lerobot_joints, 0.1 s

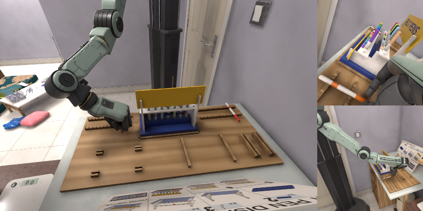R joints -46 40 39 36 -95 -108, 375 471 50, -6 -5 -100, -89 45 3, 3, tips 19 40 148, 21 72 150, 8 53 90, -13 49 79. Torso joints 788. Base. Camera 453 913 489, -39 -68 -62, -86 51 -1
{"j1.pos": -46.2, "j2.pos": 39.7, "j3.pos": 39.4, "j4.pos": 35.7, "j5.pos": -95.1, "j6.pos": -107.7, "grip.pos": 3, "thumb_x.pos": 19.4, "thumb_y.pos": 39.9, "thumb_z.pos": 148.4, "index_x.pos": 21.2, "index_y.pos": 71.8, "index_z.pos": 150.0, "middle_x.pos": 7.8, "middle_y.pos": 52.5, "middle_z.pos": 89.6, "ring_x.pos": -13.3, "ring_y.pos": 48.5, "ring_z.pos": 79.5, "t1.pos": 788.0, "forward.pos": 0.0, "left.pos": 0.0, "turn_left.pos": 0.0}

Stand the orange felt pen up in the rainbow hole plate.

{"j1.pos": -46.1, "j2.pos": 40.5, "j3.pos": 36.1, "j4.pos": 35.5, "j5.pos": -93.0, "j6.pos": -109.2, "grip.pos": 3, "thumb_x.pos": 18.9, "thumb_y.pos": 39.7, "thumb_z.pos": 148.3, "index_x.pos": 21.2, "index_y.pos": 71.8, "index_z.pos": 150.0, "middle_x.pos": 8.3, "middle_y.pos": 52.4, "middle_z.pos": 89.2, "ring_x.pos": -13.9, "ring_y.pos": 48.3, "ring_z.pos": 79.3, "t1.pos": 788.0, "forward.pos": 0.0, "left.pos": -0.1, "turn_left.pos": 0.0}
